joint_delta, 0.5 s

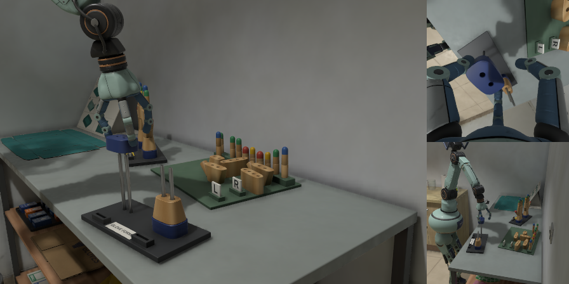R joints 31 13 118 14 37 10, 392 -208 199, 17 2 -98, 60 -79 9, 82, tips 0 -54 146, 37 22 147, -43 26 147. Torso joints 313. Base. Camera 18 -1014 372, 59 78 -22, 79 -61 -3

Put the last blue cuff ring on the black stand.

R500502501501497499484t500504500i500500499m504495499 B500500500
